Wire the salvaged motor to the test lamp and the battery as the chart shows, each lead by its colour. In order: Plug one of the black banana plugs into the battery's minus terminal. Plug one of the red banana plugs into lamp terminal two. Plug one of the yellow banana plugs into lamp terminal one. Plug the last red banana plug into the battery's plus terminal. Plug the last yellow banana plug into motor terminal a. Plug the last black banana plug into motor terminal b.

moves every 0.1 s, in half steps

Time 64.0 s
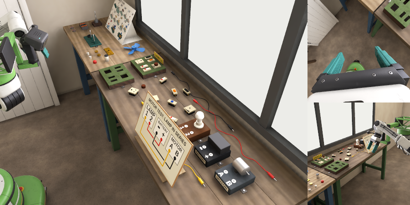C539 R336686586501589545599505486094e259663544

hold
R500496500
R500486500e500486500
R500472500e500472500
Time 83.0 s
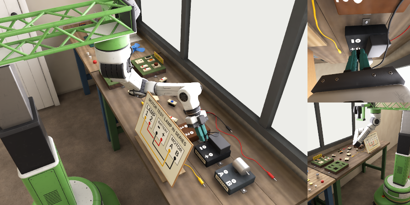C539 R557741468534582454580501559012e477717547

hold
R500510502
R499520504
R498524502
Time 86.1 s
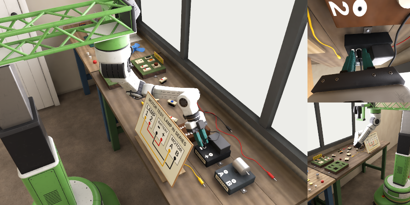C539 R557749469534582454580500560024e473719546

R485450526508502500500
R481424543516504501500
R482410559523506501500
R493410573531508503500
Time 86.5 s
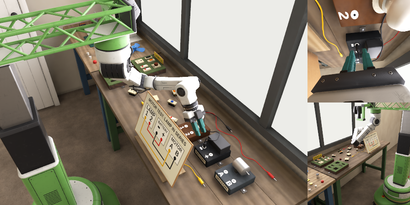C539 R554735478533587462582494557024e478711554

R505422589540508506516
R515438605547510510500
R520456621552510515500e564382552
R522480630555508519500
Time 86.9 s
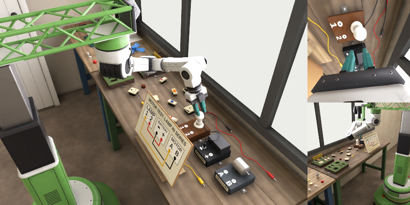C539 R556722499525596490587483547030e491690566

R519500633556508523500e538398533
R514524632555506527500e541380528
R515540628555504529500e550378516
R515552624554502531500e562402493
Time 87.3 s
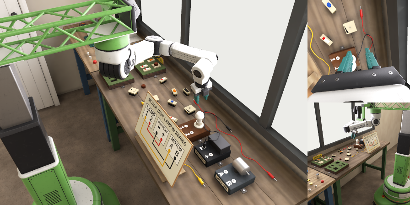C539 R560726527507595529592483536040e501666571

R513560616552500534500e568438475
R512564610550500534500e568478463
R507566599550498532500e577490449
R503560579545498529500e570506446
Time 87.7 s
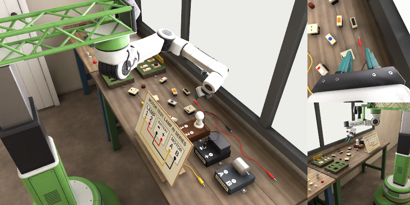C539 R562739551485577562595494532040e515658564

R501552559538498524500e555528449
R494544538527498519500e538534459
R494532522519498512500e524530470
R495516507
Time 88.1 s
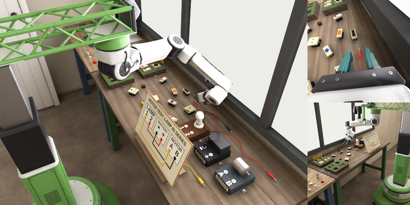C539 R562748560474559576595500533040e524663555

R498508500504500501500
hold
R500500498
hold
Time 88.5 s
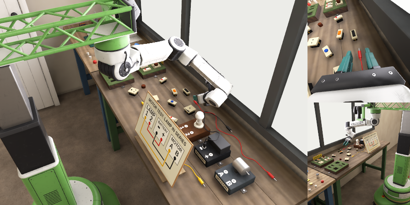C539 R562748561473557578595500532040e525664554

hold
hold
R494504511498500500485
R487506523498498500500
R484508528
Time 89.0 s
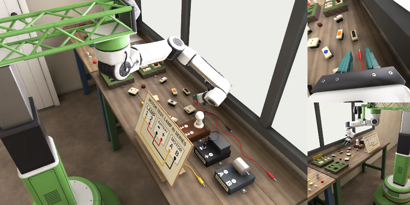C539 R561749563473558577594500533040e523664556

R489506523500498500500
R493504514
hold
hold
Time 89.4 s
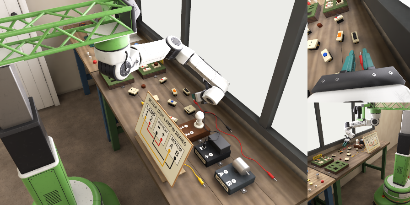C539 R559750566472558577594500534025e521665557

R502502500
R500526500
R500550500
R500552498
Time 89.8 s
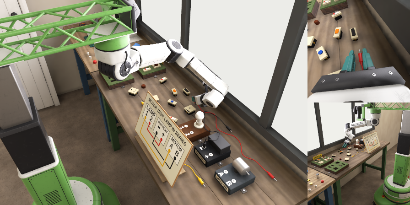C539 R559757566472558577594500534025e522669556

R500538498
R500524500
R500516500
R500506500
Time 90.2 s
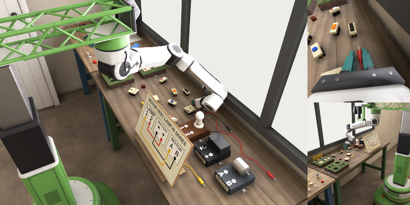C539 R559761566472558577594500534025e522673554

hold
hold
R500506500498500500475
hold
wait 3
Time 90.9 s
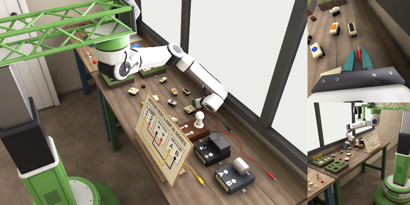C539 R560761566472557577594500534017e523673553

hold
hold
hold
R496496499e502490502
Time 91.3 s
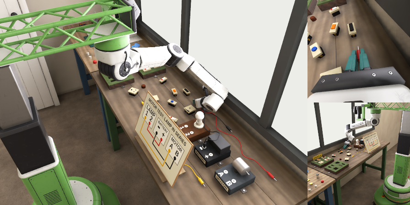C539 R560761566472557577594500534012e523673553

R496480499
R498464500500500500500
R500462502
R500470500
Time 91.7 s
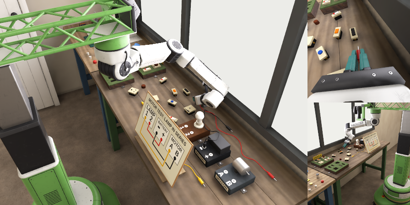C539 R559755566472558577594500534012e522668555

hold
hold
hold
hold
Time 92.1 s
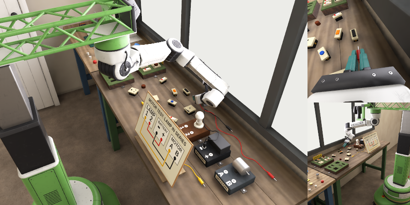C539 R559754566472558577594500534012e522667556

hold
R505480487491500488500
R509458467482498473500
R514440440472496463500
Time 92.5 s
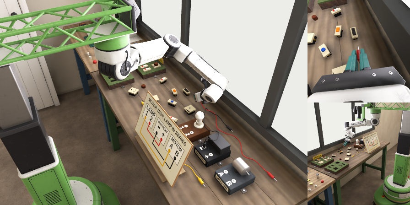C539 R560749561479567571593492535012e519663560

R518432414464494459500
R523426397461490459500e464466532
R523426391459488460500e469476525
R521430387455488463500e468494521
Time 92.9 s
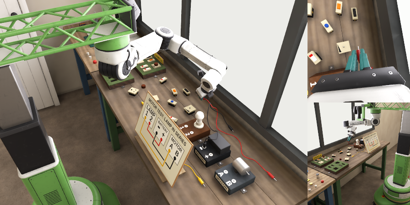C539 R565733540499588548586476546012e511656567

R518430386454488465500e469504519
R511432383452486467500e472516514
R501434381450484468500e470528513
R481442383448484468500e458542515
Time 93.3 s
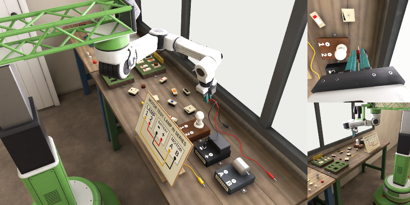C539 R566719515518597516574476563012e505659570

R462454390449486472500e448554517
R437476405452486478500e434566516
R420498423457488483500e416576516
R420520442462490486500
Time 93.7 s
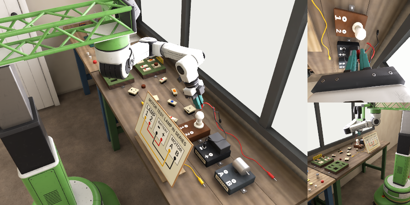C539 R552715497534593487564488576012e491672574

R431536456467492489500
R454558477474494491500
R478574494480494492500
R494584501484494491500
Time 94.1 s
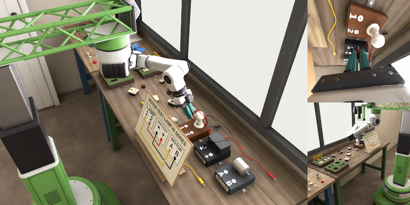C539 R544728493541587472559498580012e469689572

R499582504486492491500
R501566504490492492500
R500546502492494493500
R500524500
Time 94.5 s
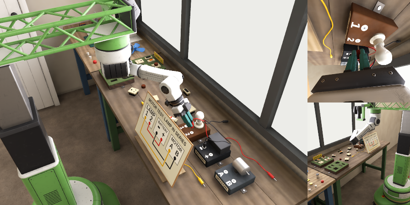C539 R545741493548582468555501583012e455698567

hold
R500500500500500500500
hold
hold
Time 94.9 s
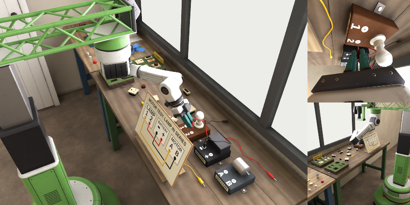C539 R545741493548582468555501583012e454698567

R502508500
R502520502
R500522500
R500520500
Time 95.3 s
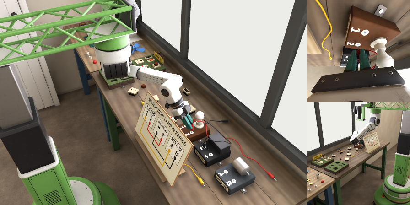C539 R545745493548582468555501583012e454699566

R500518500
R500516500
R500510500
R500506500
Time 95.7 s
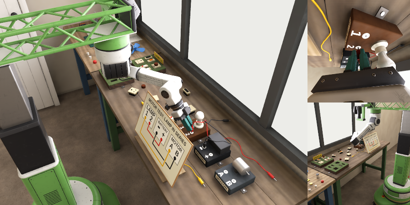C539 R545747493548581467555501583012e453699566

hold
hold
hold
R500514500
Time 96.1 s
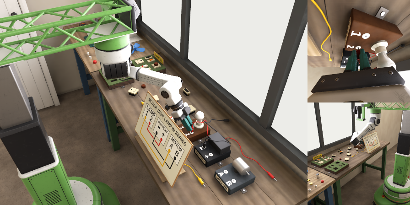C539 R545747493548581467555501583012e453699566

R500524500
R500528500
R500530500
R500530500
